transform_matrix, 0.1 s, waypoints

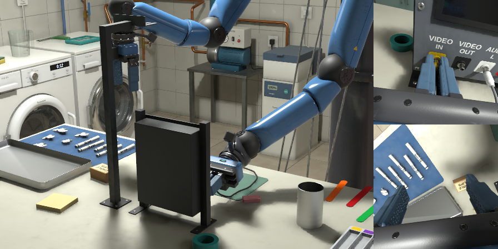R 615 -224 241, 0 0 -100, 0 100 0, 94. L 643 228 63, 88 38 -26, 40 -92 1, 10. Base. Camera 1360 1335 662, -50 -81 -31, -85 53 -2
right matrix: -1.000 0.000 0.001 0.615 0.000 1.000 0.000 -0.224 -0.001 0.000 -1.000 0.241; gripper: 0.094
left matrix: 0.239 0.400 0.885 0.643 0.110 -0.916 0.385 0.228 0.965 0.006 -0.263 0.063; gripper: 0.010
base: 0.000 0.000 0.000

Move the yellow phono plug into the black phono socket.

right matrix: -1.000 0.000 0.001 0.614 0.000 1.000 0.000 -0.225 -0.001 0.000 -1.000 0.241
left matrix: 0.230 0.399 0.888 0.638 0.110 -0.917 0.384 0.226 0.967 0.009 -0.255 0.063; gripper: 0.000
